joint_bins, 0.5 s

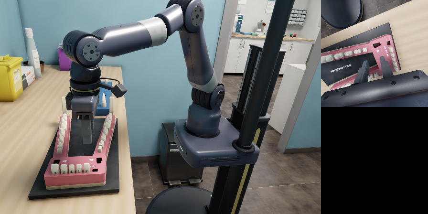R joints -32 40 59 0 81 36, 517 286 129, 0 0 -100, 8 100 0, 31. Torso joints 500. Base. Camera 457 803 453, -22 -88 -42, -98 20 8

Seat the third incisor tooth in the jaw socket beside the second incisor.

169 95 168 128 121 142 71 128 128 128 128
